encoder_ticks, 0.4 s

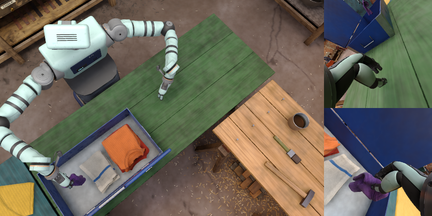R joints 87 92 -66 90 109 -69 38, 604 -418 205, 0 0 -100, 100 6 0, 6, tips 10 29 104, 19 46 105, 3 48 107. L joints 40 71 -21 113 111 -78 2, 492 249 73, 0 0 -100, -51 86 0, 24, tips 13 -21 104, 18 -58 106, 3 -58 105. Torso joints 158. Base. Camera 897 -112 1470, -23 21 -95, 63 78 2
3043,3099,1302,3071,3293,1268,2480,6,10,29,104,19,46,105,3,48,107,2507,2859,1813,3338,3311,1166,2070,24,13,-21,104,18,-58,106,3,-58,105,158,0,0,2048

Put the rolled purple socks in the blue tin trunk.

3000,3081,1297,3029,3263,1330,2439,0,14,44,99,17,37,101,4,41,103,2507,2859,1813,3338,3311,1166,2070,24,13,-21,104,18,-58,106,3,-58,105,158,0,0,2048
